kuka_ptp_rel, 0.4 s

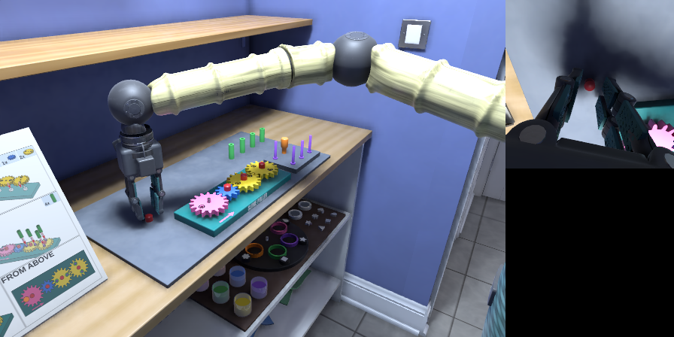R joints 100 14 78 78 101 82 -100, 833 90 51, 0 0 -100, -32 -95 0, 31. Torso joints 562. Base. Camera 215 474 491, 57 -69 -45, -77 -64 0

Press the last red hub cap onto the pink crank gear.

PTP_REL {A1 -0.93, A2 -0.04, A3 -0.58, A4 0.09, A5 -0.71, A6 -1.02, A7 0.13}
